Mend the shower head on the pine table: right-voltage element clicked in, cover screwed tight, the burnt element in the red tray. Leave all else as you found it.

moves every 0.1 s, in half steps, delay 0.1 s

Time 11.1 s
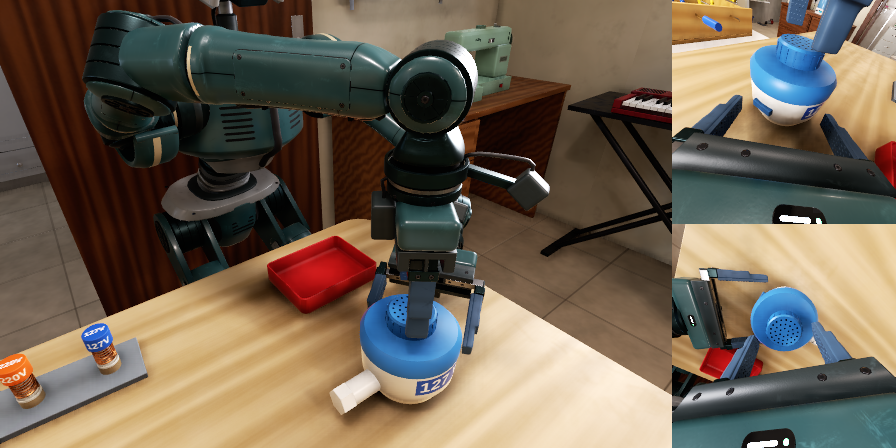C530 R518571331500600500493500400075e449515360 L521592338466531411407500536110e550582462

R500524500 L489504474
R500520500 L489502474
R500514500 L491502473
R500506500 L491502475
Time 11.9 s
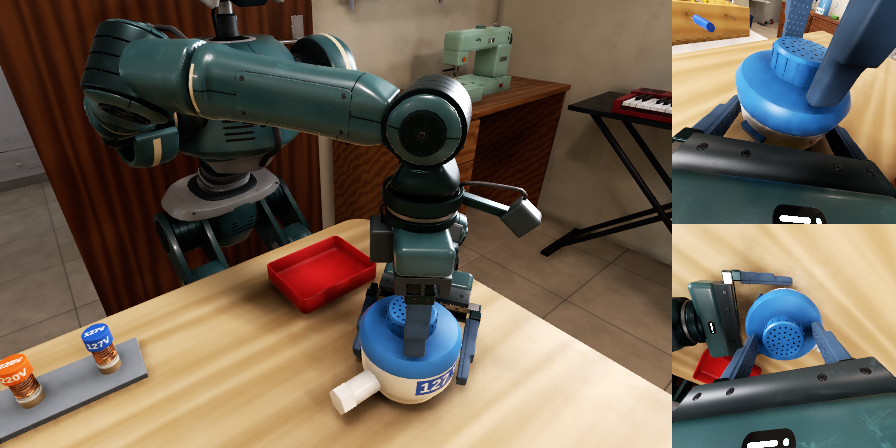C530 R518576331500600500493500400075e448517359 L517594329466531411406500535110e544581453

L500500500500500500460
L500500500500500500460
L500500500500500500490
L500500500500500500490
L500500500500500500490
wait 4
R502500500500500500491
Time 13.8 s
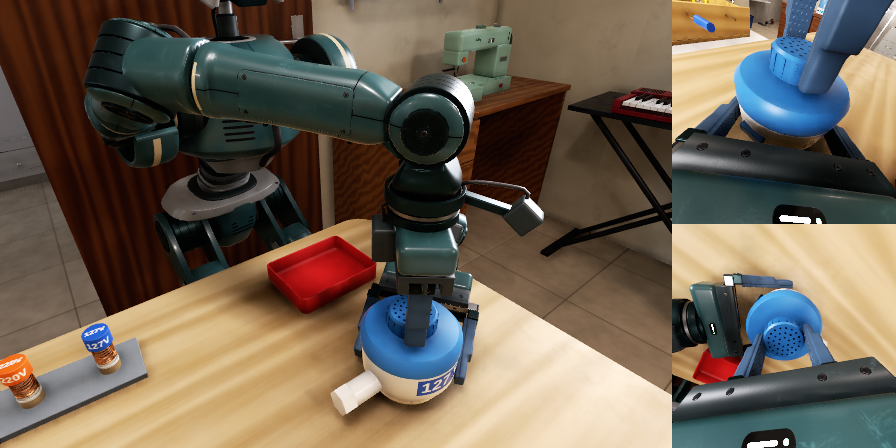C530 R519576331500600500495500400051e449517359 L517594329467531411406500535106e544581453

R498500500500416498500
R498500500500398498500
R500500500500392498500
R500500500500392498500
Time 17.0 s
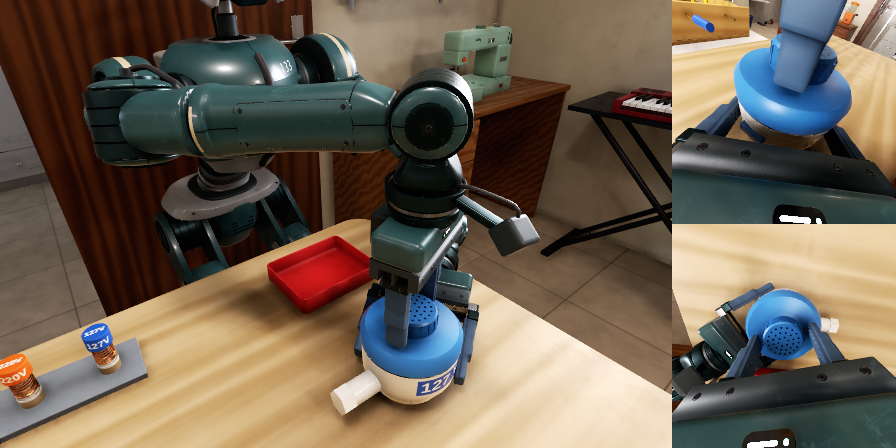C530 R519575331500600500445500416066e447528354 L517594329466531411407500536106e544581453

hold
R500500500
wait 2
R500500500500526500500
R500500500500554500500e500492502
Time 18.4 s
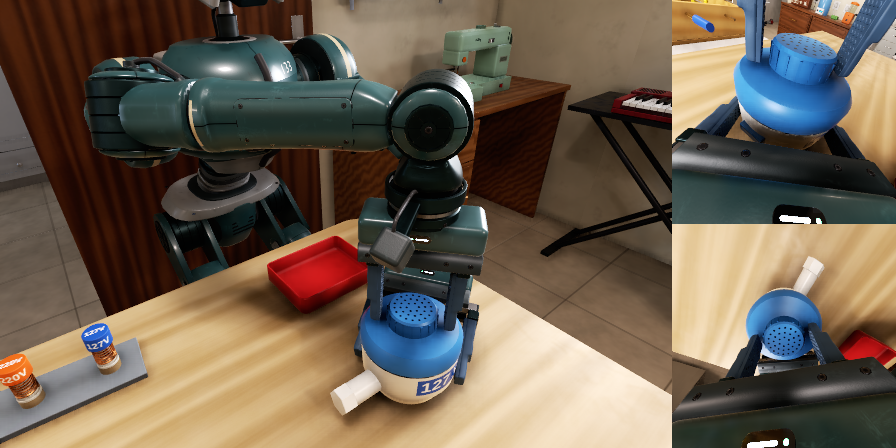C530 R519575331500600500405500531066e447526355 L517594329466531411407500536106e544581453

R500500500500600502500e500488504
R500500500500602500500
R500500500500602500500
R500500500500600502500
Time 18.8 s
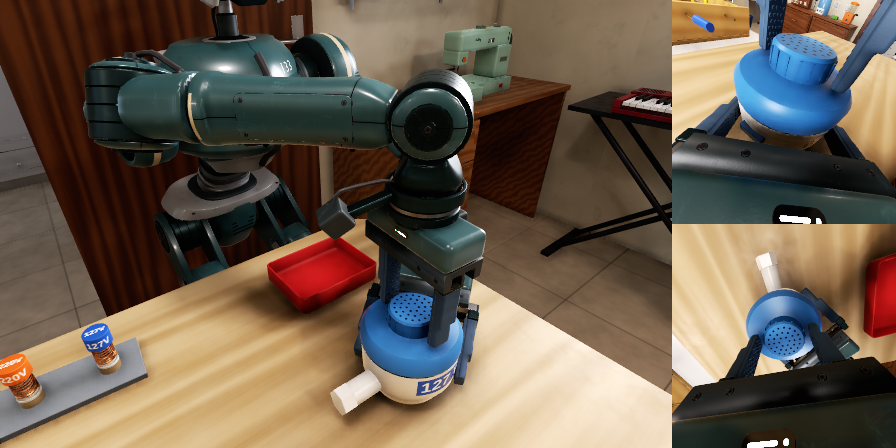C530 R519575331500600500455500589066e447524355 L517594329466531411407500536106e544581453

R500500500500602502500
R500500500500602500500
R500500500500600500500
R500500500500598500494
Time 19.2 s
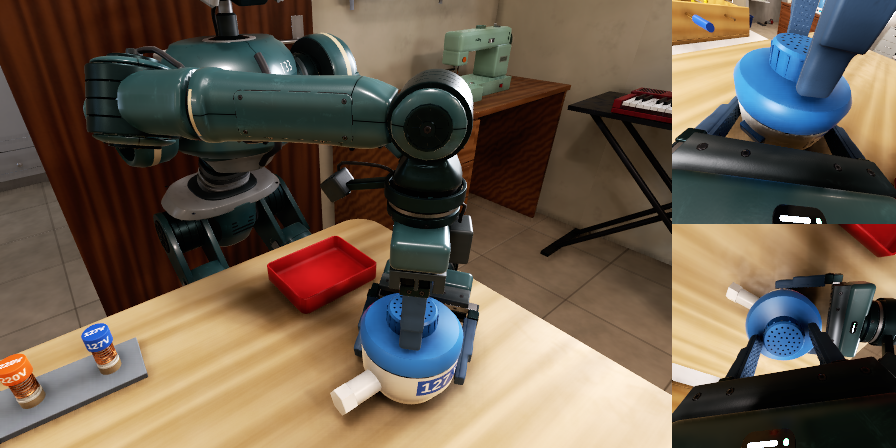C530 R519575331500600500530500596066e447523355 L517594329466531411407500536106e544581453

R500500500500584502500
R498500500500566502500
R500500500500538500500
hold
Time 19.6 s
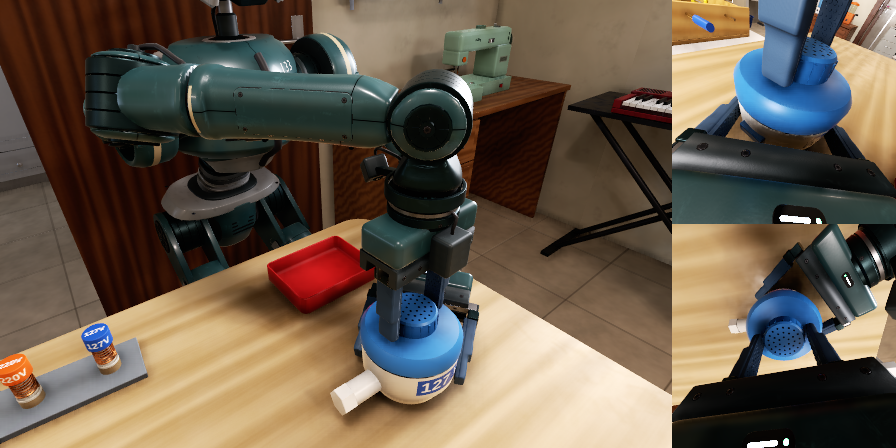C530 R519576331500600500582500557060e447522356 L517594329466531411407500536106e544581453

hold
R500500500500498500460
R500500500500500500460
R500500500500500500460
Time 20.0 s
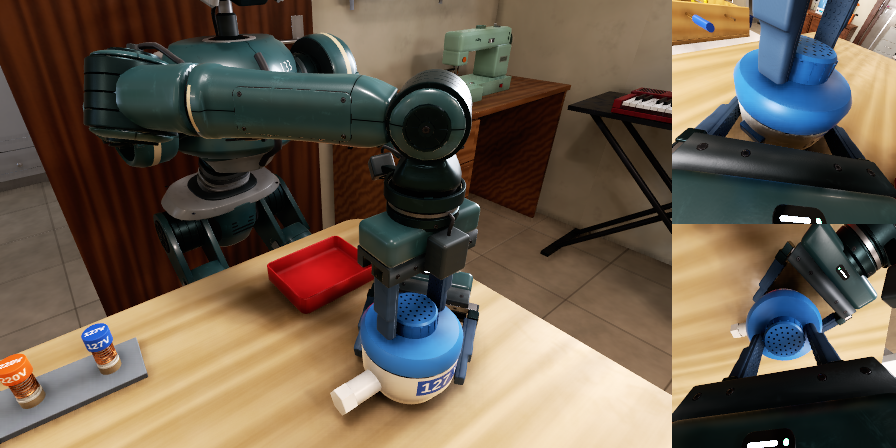C530 R519575331500600500583500555060e447522356 L517594329466531411407500536106e544581453

R500500500500500500460
R500500500500496500490
R500500500500474500490e502496502
R500500500500448500490
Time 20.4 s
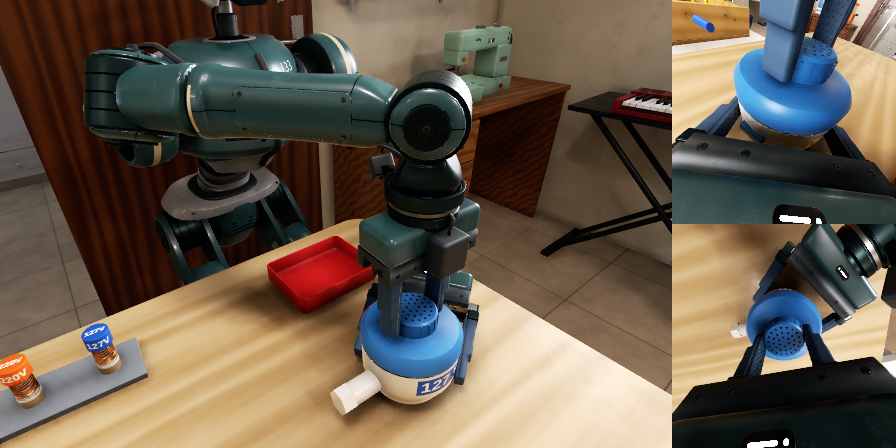C530 R519575331500600500583500556051e447522356 L517594329466531411407500535106e544581453

R500500500500424500500
R500500500500408498500
R500500500500398498500
R500500500500398498500
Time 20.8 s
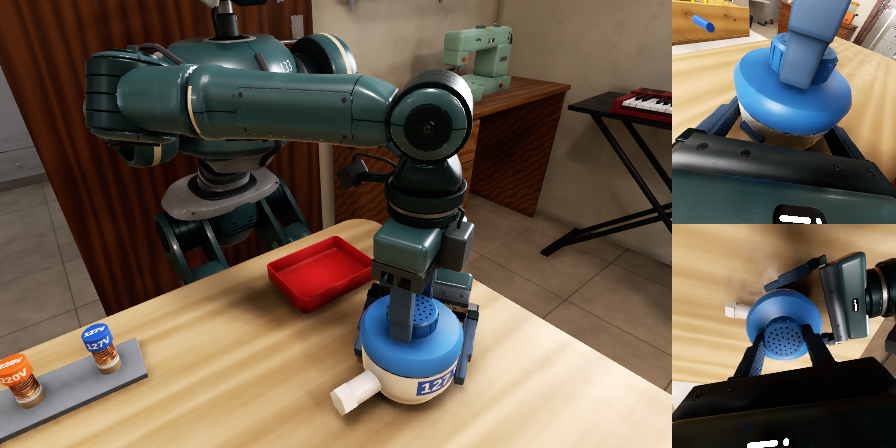C530 R519575331500600500542500591051e447523356 L517594329466531411407500535106e544581453

R500500500500398498500
R500500500500400498500
R500500500500398498500
R500500500500400498500
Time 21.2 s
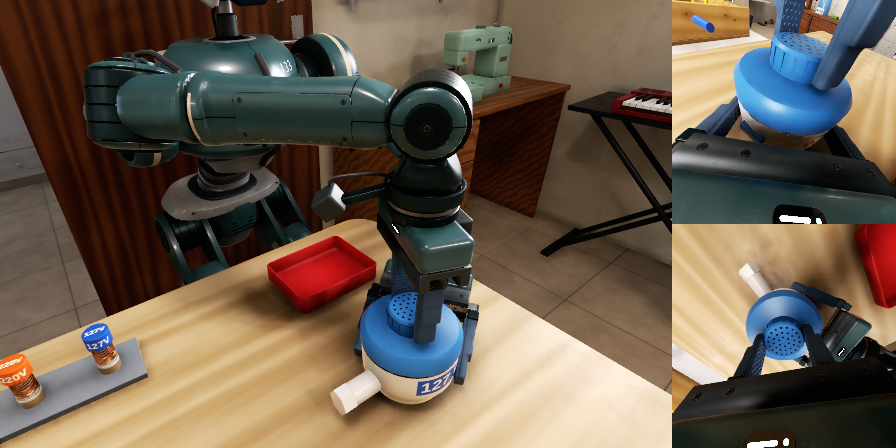C530 R519575331500600500467500594051e447524355 L517594329466531411407500535106e544581453

R500498500500398498500e500498500
R500500500500398498500
R500500500500398500500
R500500500500398498500
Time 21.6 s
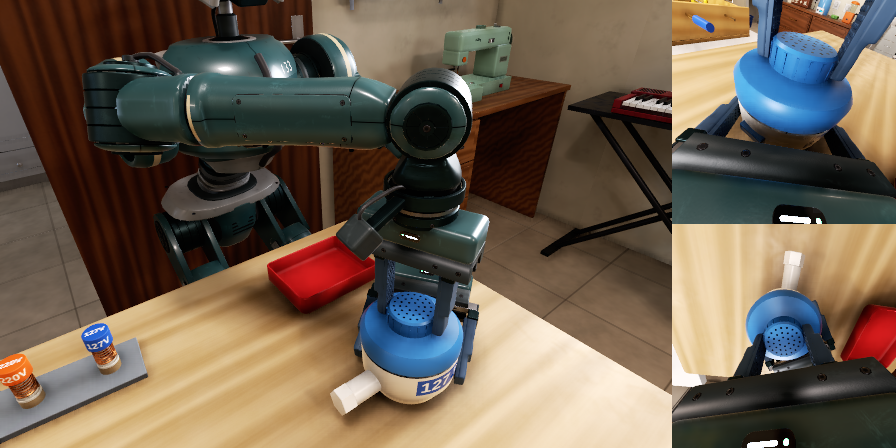C530 R519575331500600500411500545051e447525355 L517594329466531411407500536106e544581453

R500500500500398498500
R500500500500398498500
R500500500500398498500
R500500500500402498500
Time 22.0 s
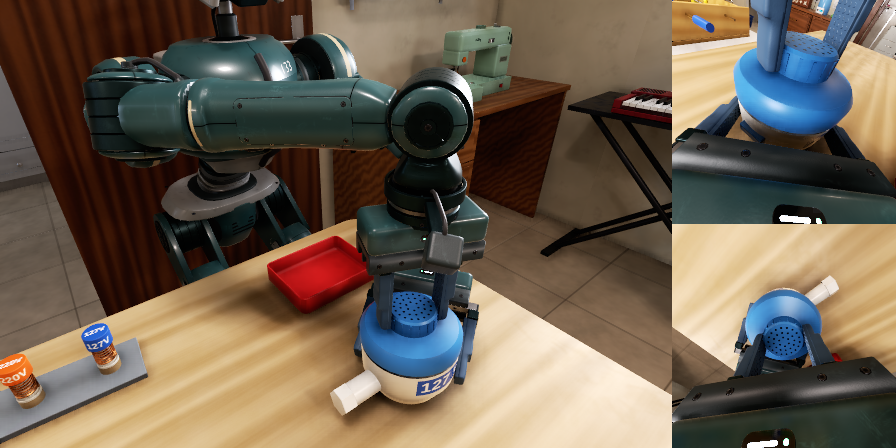C530 R519575331499600500405499470051e447526354 L517594329466531411407500536106e544581453

R500500500500414498500
R502500500500434498515
R502500500502464498500
hold
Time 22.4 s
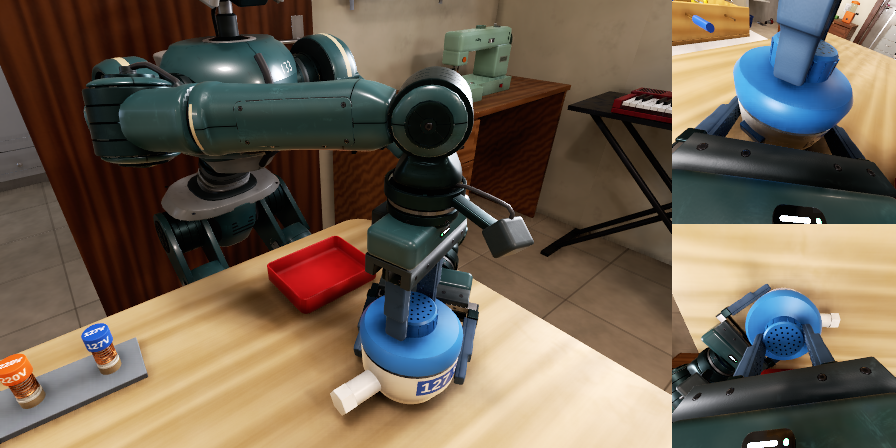C530 R519575331499600499441499419054e447527354 L517594329466531411407500536106e544581453

R500500500
R500500500500500500500
hold
hold
R500500500500526500500
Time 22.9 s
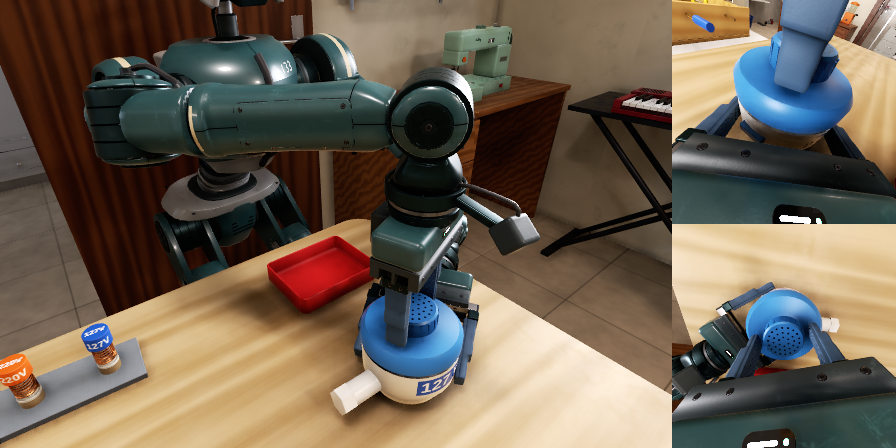C530 R519575331500600500445500416066e447528354 L517594329466531411407500536106e544581453

R500500500500556500500
R500500500500580500500
R500500500500596500500e500486502
R500500500500600502500
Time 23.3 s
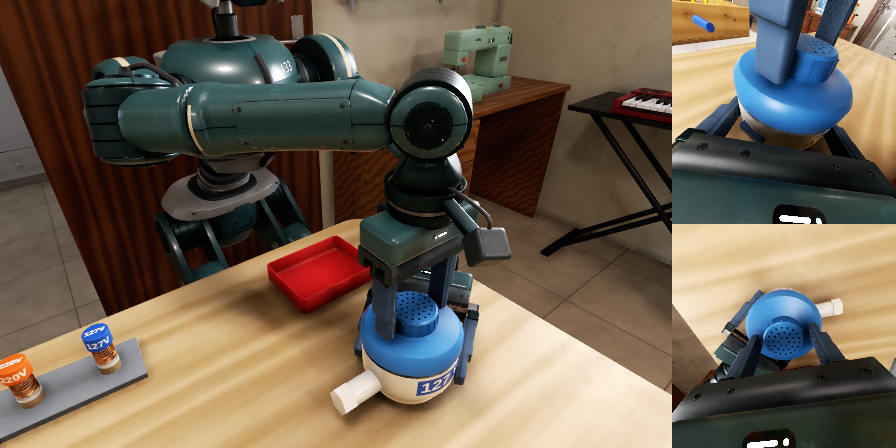C530 R519575331500600500414500450066e447527354 L517594329466531411407500536106e544581453

R500498500500602502500
R500500500500604500500
R500500500500604500500
R500500500500602500500
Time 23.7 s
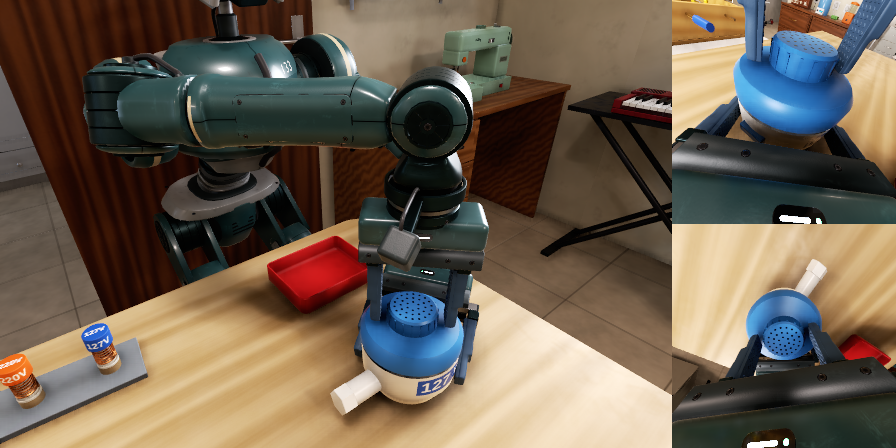C530 R519575331500600500403500525066e447525355 L517594329466531411407500536106e544581453

R500500500500604500500
R500500500502604500500
R500500500502606502500
R500500500500604502500
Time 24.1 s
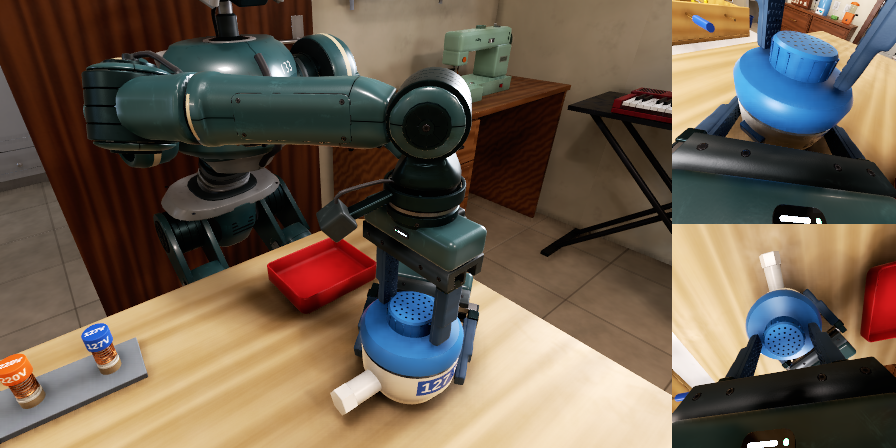C530 R519575331500600500449500586066e447524355 L517594329466531411407500535106e544581453

R500500500500602502500
R498500500500604500500
R500500500500604500500
R500500500500602500500e500486504
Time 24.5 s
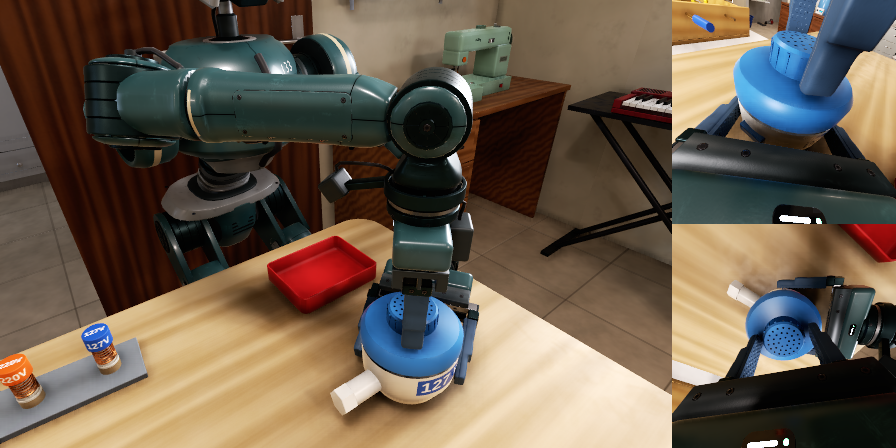C530 R519575331500600500534500594066e447523355 L517594329466531411407500535106e544581453

R500500500500602502494
R500498500500586502500
R500500500500566500500
R500500500500536500500
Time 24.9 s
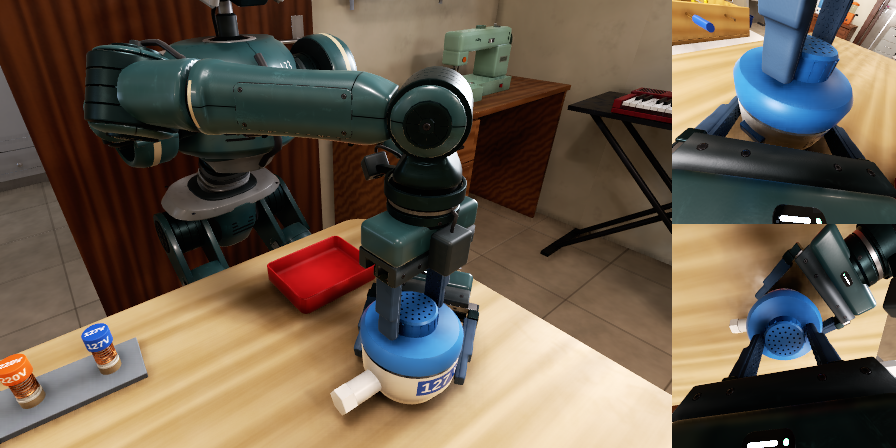C530 R519575331500600500581500558060e448521356 L517594329466531411407500536106e544581453

hold
hold
R500500500500500500460
R500500500500500500460
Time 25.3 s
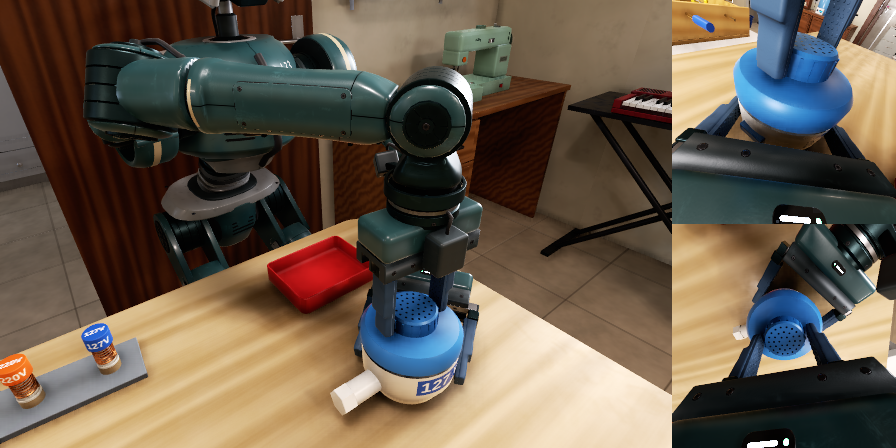C530 R519575331500600500587500550060e448521356 L517594329466531411407500536106e544581453

R500500500500500500460
R500500500500500500460
R500500500500496500490
R500500500500474500490
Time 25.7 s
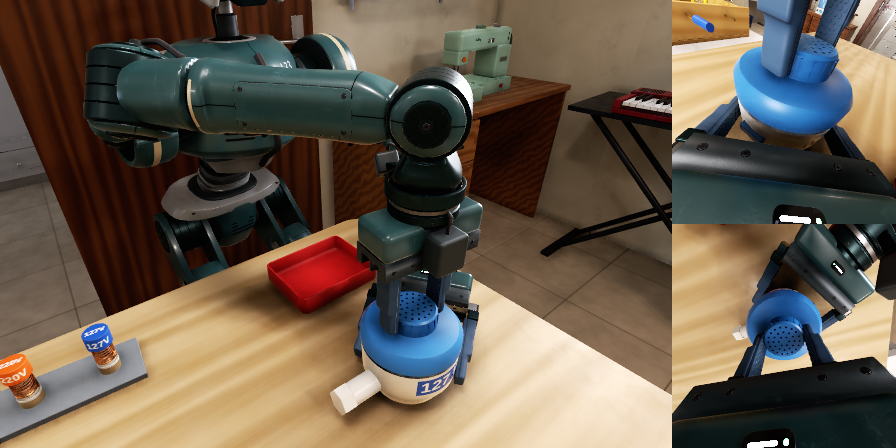C530 R519575331500600500586500550051e448521356 L517594329466531411407500536106e544581453

R500500500500446500490
R500500500500422498500
R500500500500406498500
R500500500500400498500
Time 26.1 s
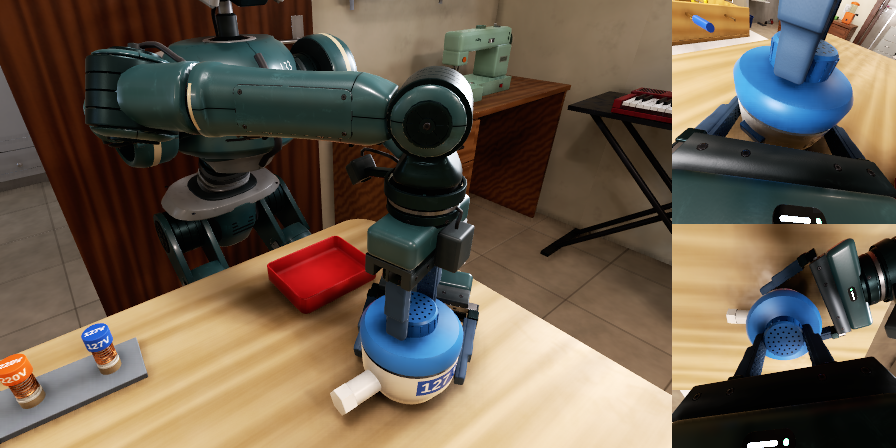C530 R519575331500600500556500583051e448522356 L517594329466531411407500535106e544581453

R500500500500396498500
R500500500500396498500
R500500500500396498500
R500500500500396498500
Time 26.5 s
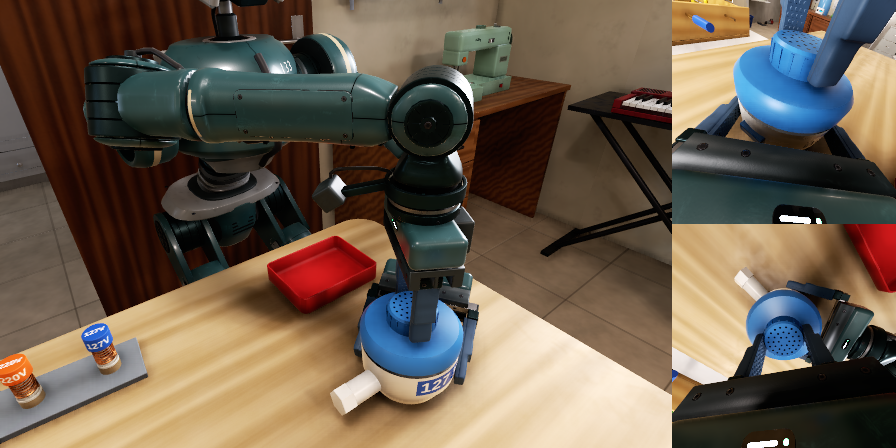C530 R519575331499600499481500598051e447524355 L517594329466531411407500536106e544581453

R500500500502396498500
R500500500502398498500e500500500
R500500500500396498500
R500500500500396498500
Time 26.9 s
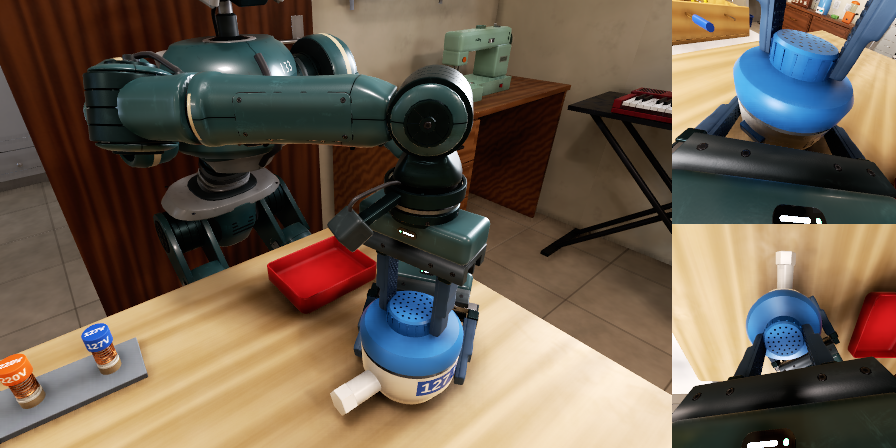C530 R519575331500600500417500556051e447525355 L517594329466531411407500536106e544581453

R500500500500396498500
R500500500500396498500
R500500500500396498500
R500500500500396498500
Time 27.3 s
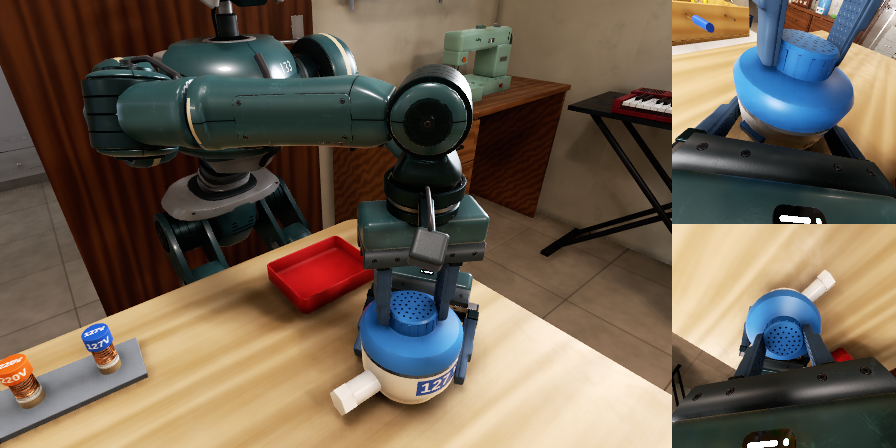C530 R519575331500600499402500481051e447526354 L517594329466531411407500536106e544581453

R500500500500400498500
R502500500502414498500
R502500500502432498500
R500496500500462498500
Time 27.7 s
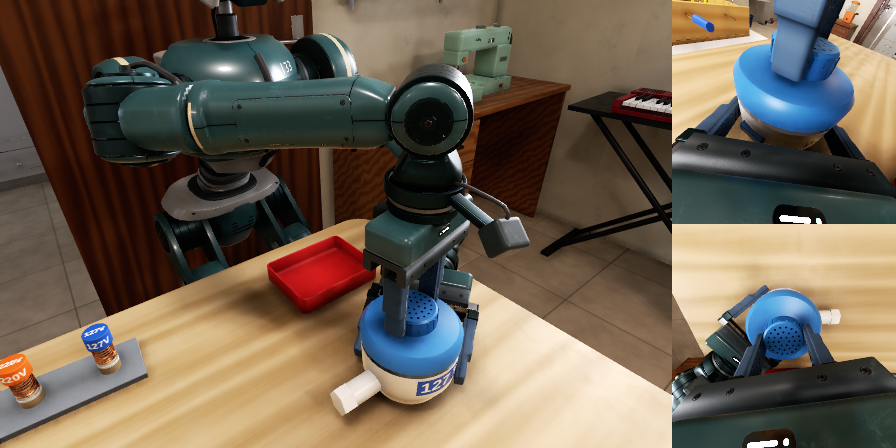C530 R519574331500600500437500423051e447527354 L517594329466531411407500536106e544581453

R500494500500488500500
R500490500
R500490500
hold
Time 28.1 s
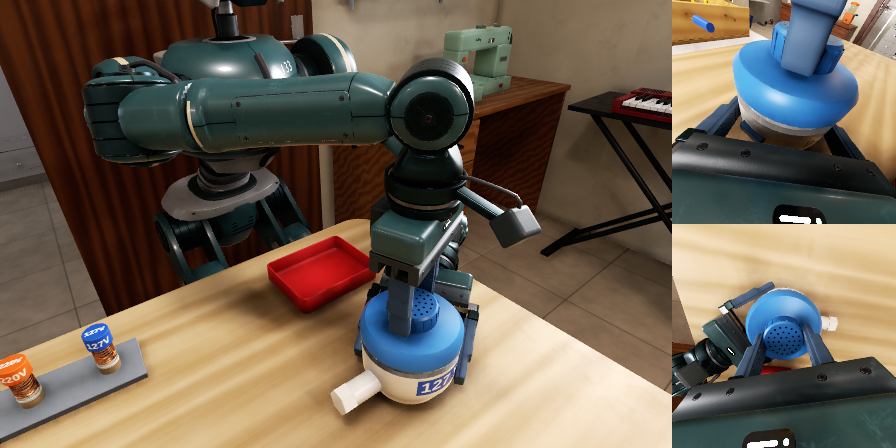C530 R518573331500600500445500416051e447527354 L517594329466530411407500536106e544581453

hold
hold
R500476500
R492454501
R462450501500494500500
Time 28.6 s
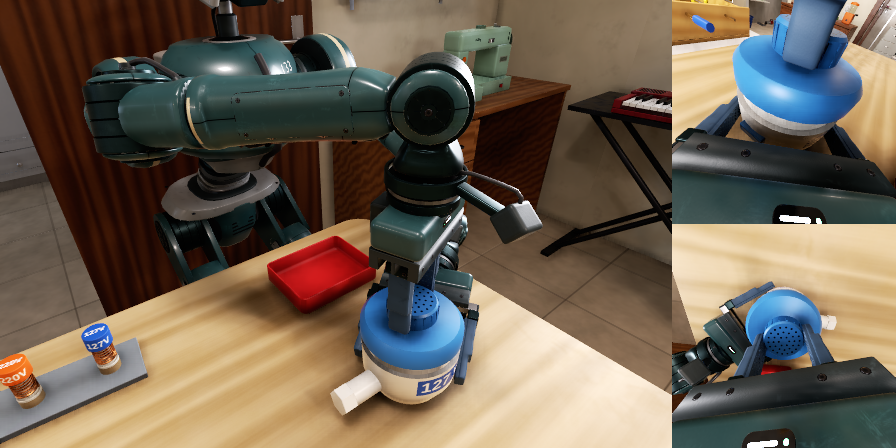C530 R519571331500600500445500416051e448526355 L517594329466530411407500536106e544581453

R429462501500488500500e421472470
R409478503500484500500
R403494504500484500500
R403506504502488500500 L500500500
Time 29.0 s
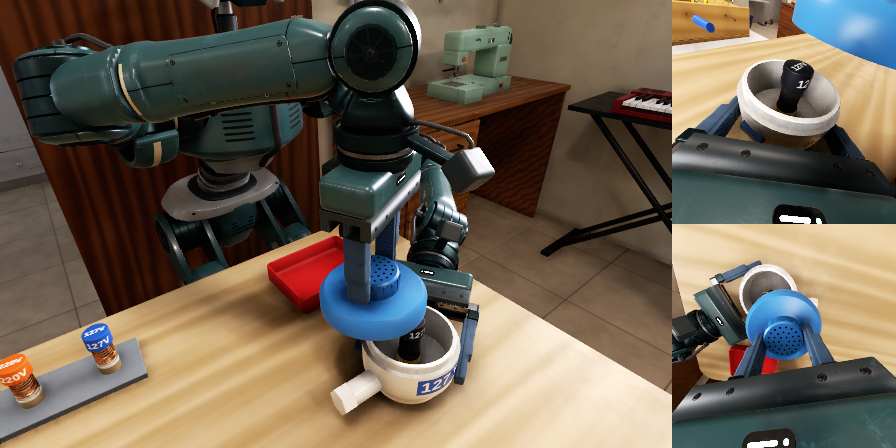C530 R505563331500600499452500412051e433520350 L517594329466531411407500536106e544581453

R407516505502492500500
R431532504502494502500
R456550501500494502500
R478562501
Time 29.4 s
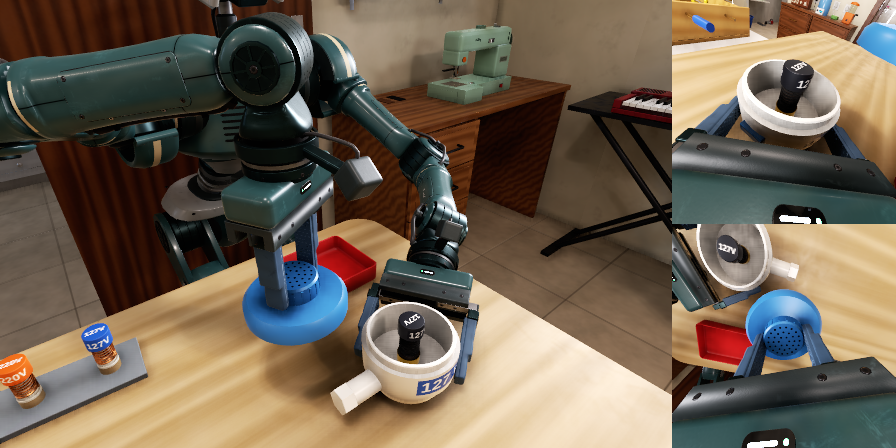C530 R486566332500600500458500409051e413523345 L517594329466531411406500535106e544581453

R490566501500498500500
R498566500500498500500e495520495
R500564500500498500500
R500552500
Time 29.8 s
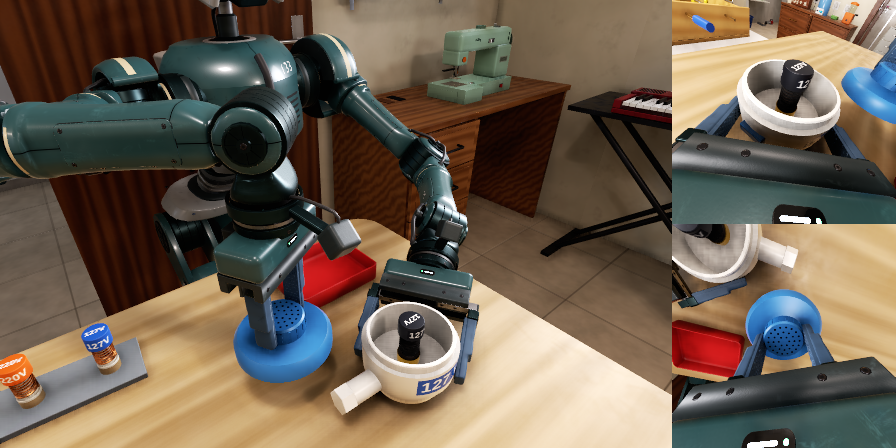C530 R483580332500600500460500408051e409529344 L517594329466531411407500536106e544581453

R500540500
R500530500500498500500
R500524500500498500519
R500514500
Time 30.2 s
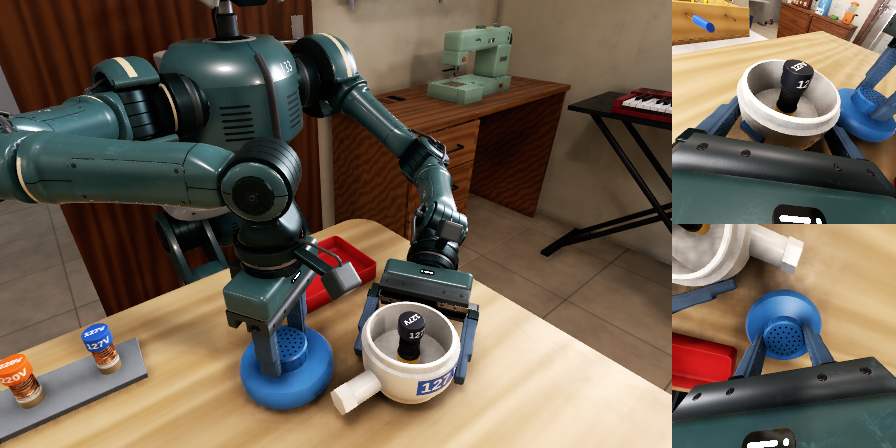C530 R483590332500600500462500408051e409532343 L517594329466531411407500536106e544581453

hold
hold
hold
hold
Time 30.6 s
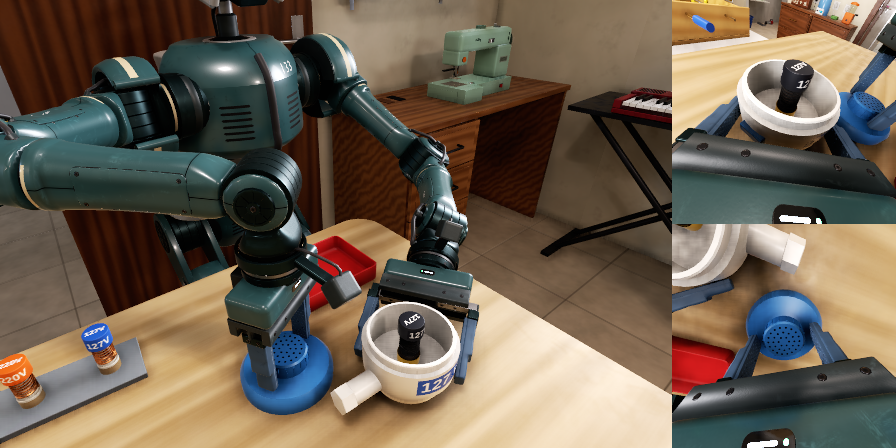C530 R483592332500600500462500408070e409533343 L517594329466530411407500536106e544581453

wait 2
R500478500
R502452500500502500476
R504426500
R508414499500502500500
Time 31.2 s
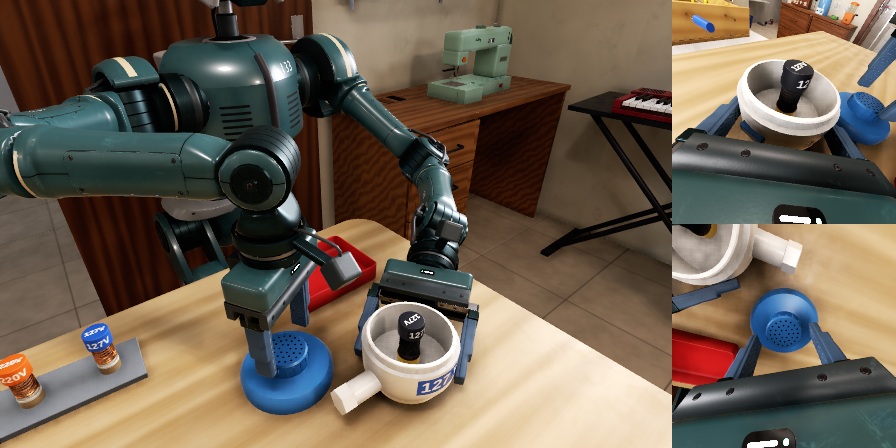C530 R484582332500600500461500408059e409530343 L517594329466531411407500536106e544581453

R532420498500504500500e537464509
R559436499502506500500e565464512
R579462498500508500500
R591486497500510500500
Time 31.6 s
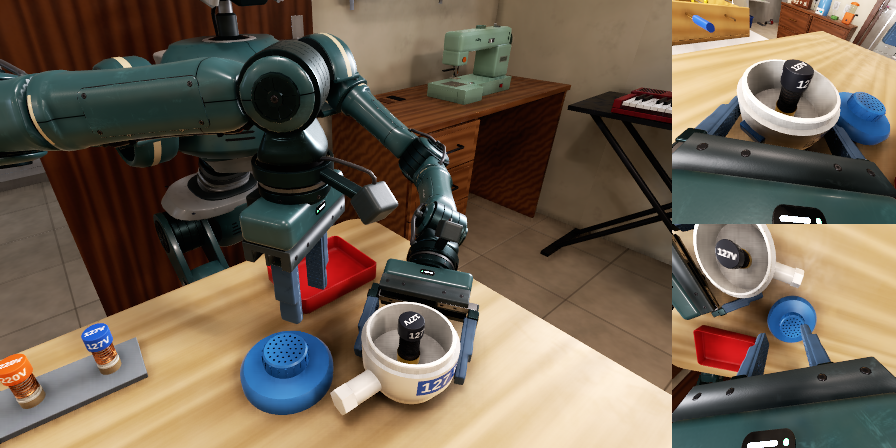C530 R493569332500600500458500409046e416524345 L517594329466531411407500536106e544581453

R597500496500512500500
R595504496500514500500
R579516498498514500500
R559532499498512500500
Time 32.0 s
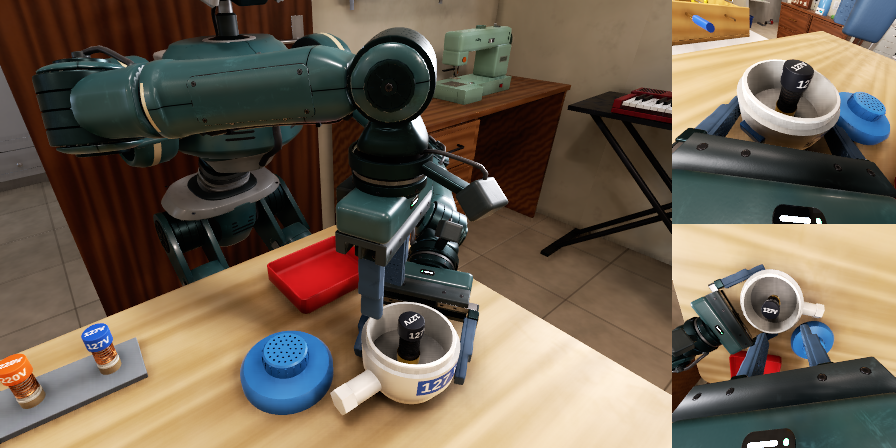C530 R513568331500600501449500414046e439523351 L517594329466530411407500536106e544581453

R532546498
R508548497500500498500
R498542498500496498500
R500532500
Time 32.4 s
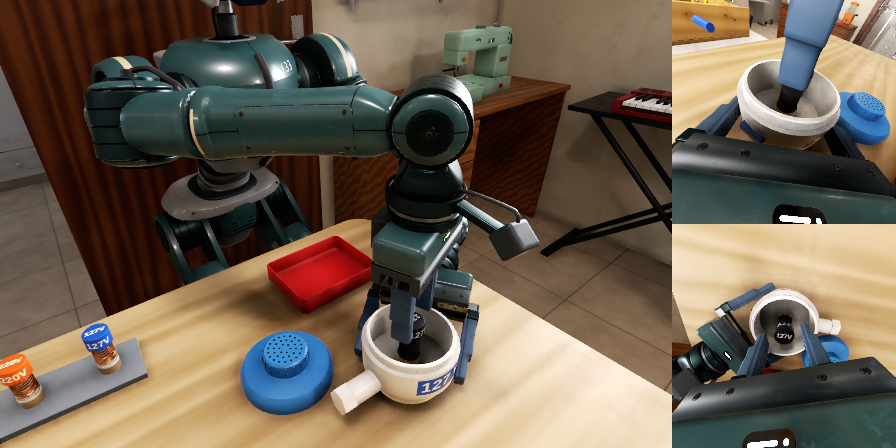C530 R519578331500600500446500416046e447528354 L517594329466531411407500536106e544581453

R500518500
hold
hold
R500500500500500500460
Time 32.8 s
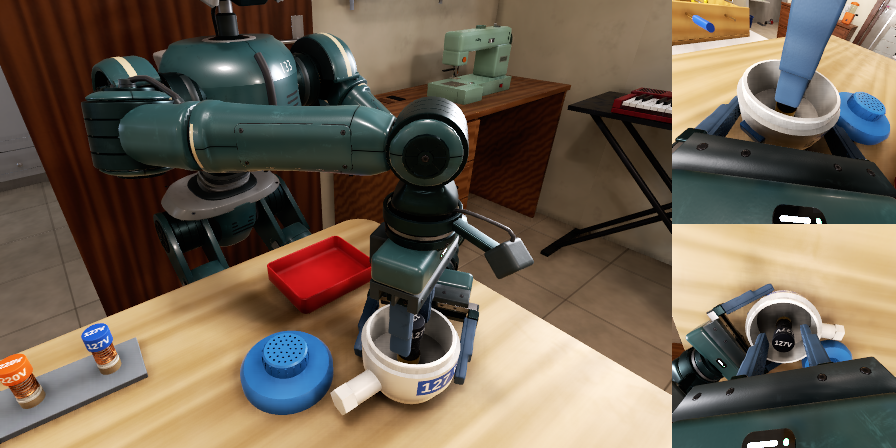C530 R519581331500600500447500415046e447530353 L517594329466531411407500536106e544581453

R500500500500500500460
R500500500500500500460
R500500500500500500467
hold
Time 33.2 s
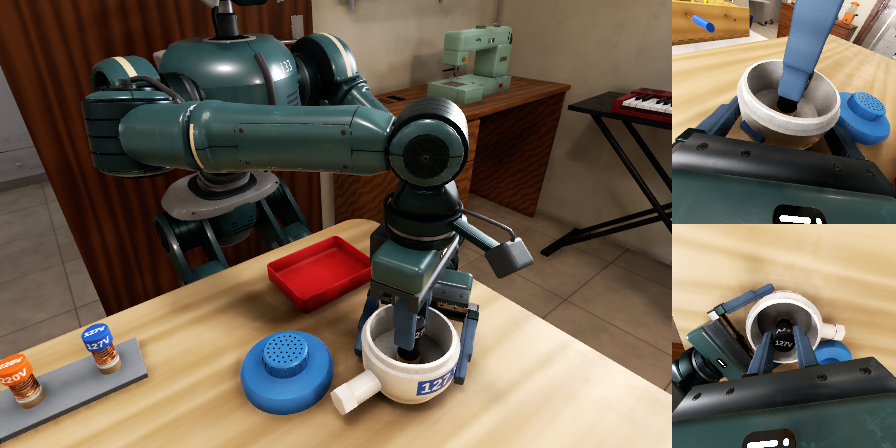C530 R519581331500600500447500415027e447530353 L517594329466531411407500535106e544581453

hold
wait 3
R500492500500518502500
R500482500500538502500
R502476500500556500500 L502502500
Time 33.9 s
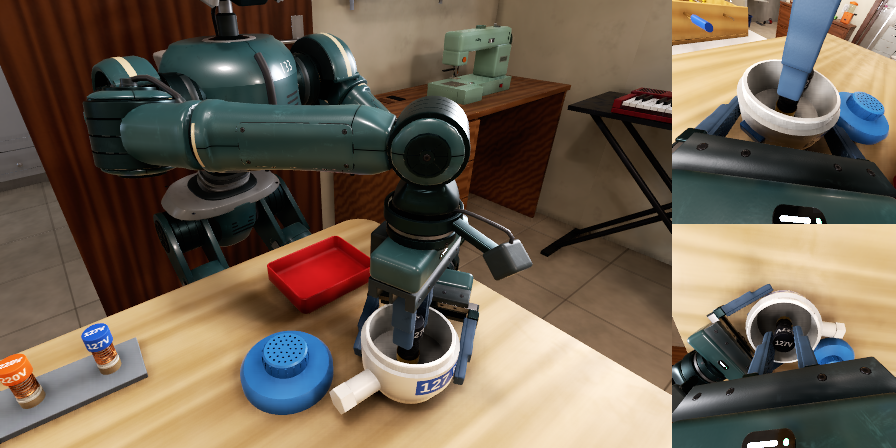C530 R519580331499600500441500420027e447530353 L517593329465531411407500537106e544581453

R500476500500568500500
R500468500500572500500
R498454504500572500500
R487444521500564500500
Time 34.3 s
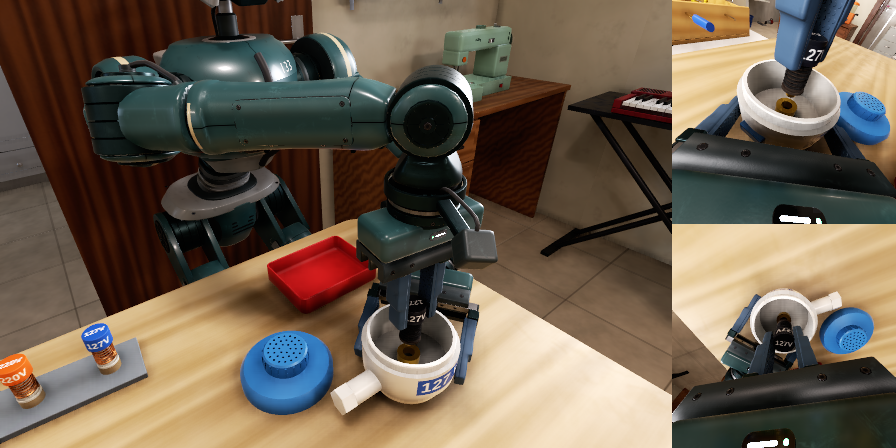C530 R519572331500600500406500466027e447525354 L517594329466531411407500536106e544581453

R475442543502552502500e464456496
R458462565508540503500
R447486584516534502500
R442498592522534501500
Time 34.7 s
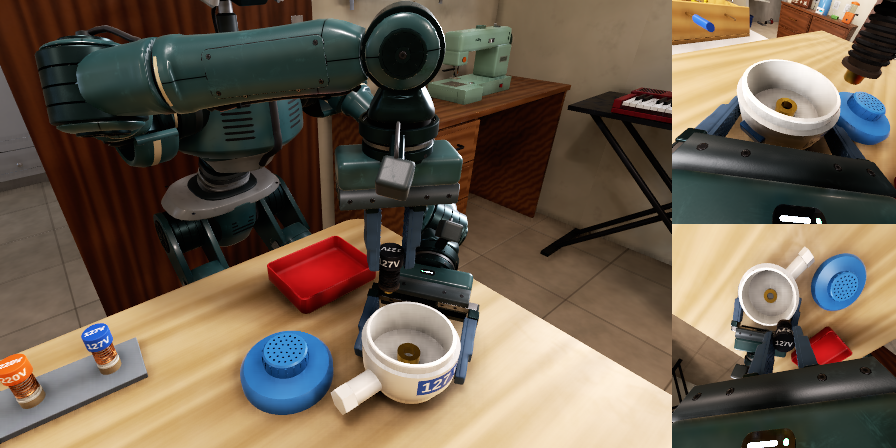C530 R512564342500600503400500495027e440519353 L517594330466531411407500536106e544581453

R444500594524538499500
R444500594525540497500
R446498592523542497500e427502485
R449500590523544495500e425500491
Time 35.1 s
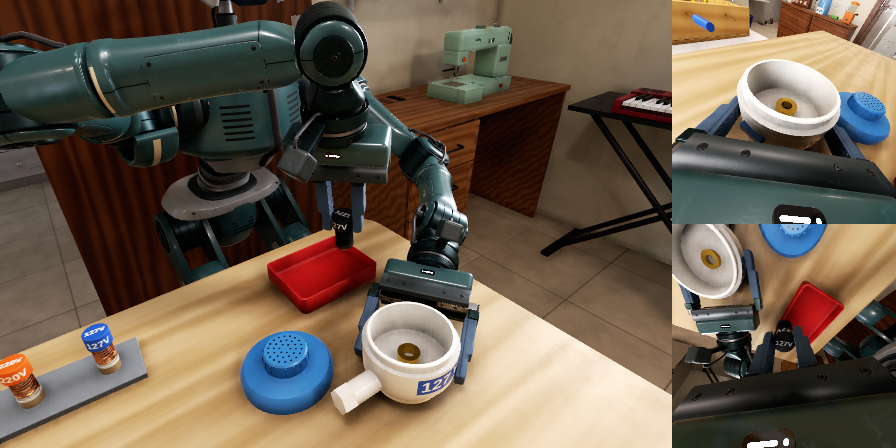C530 R499564362505598519403501524027e424520347 L517594330466531411407500536106e544581453

R451506587521546493500e422504492
R462526566515552494500
R479546542511556495500
R492550519506552497500
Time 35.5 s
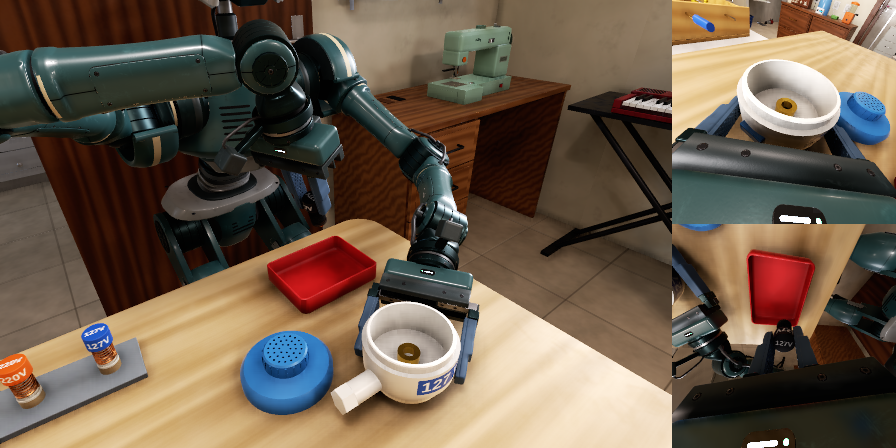C530 R490568378519595526419500558027e408520346 L517594330466531411407500535106e544581453

R500538504502544498500
R502524498500528500500
R502514498500512500500
hold
